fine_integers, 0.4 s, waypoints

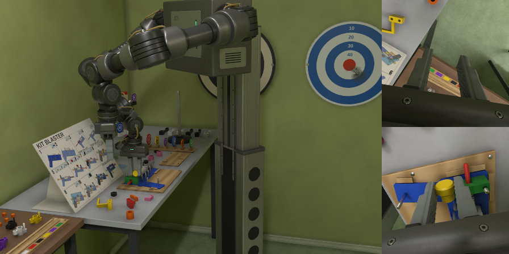R 305 -148 80, 0 0 -100, 67 -74 0, 24. L 499 101 261, 1 0 -100, 42 91 0, 35. Base. Camera 992 1447 716, -50 -83 -25, -85 52 -3
30488,-14843,8033,-29286,-11344,16,2440,49923,10060,26107,6703,30627,-12,3451,0,0,0

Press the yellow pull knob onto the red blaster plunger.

31859,-14924,7384,-29257,-11334,4,1465,49946,10062,26121,6699,30628,-20,3451,1,0,2
